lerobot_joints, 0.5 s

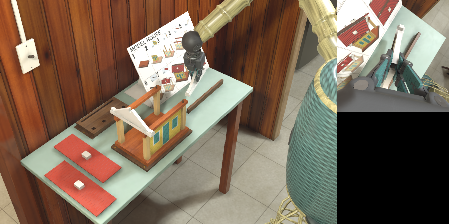R joints 127 48 27 110 90 66 142, 677 -438 118, 0 -33 -94, -100 1 0, 11. Torso joints 666. Camera 168 1061 1302, 30 -68 -67, -92 -40 0
{"j1.pos": 127.5, "j2.pos": 48.4, "j3.pos": 26.5, "j4.pos": 110.4, "j5.pos": 89.8, "j6.pos": 66.2, "j7.pos": 141.5, "grip.pos": 10, "t1.pos": 666.1}

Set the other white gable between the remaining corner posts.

{"j1.pos": 131.4, "j2.pos": 46.6, "j3.pos": 29.7, "j4.pos": 115.5, "j5.pos": 88.0, "j6.pos": 66.0, "j7.pos": 128.3, "grip.pos": 0, "t1.pos": 665.1}
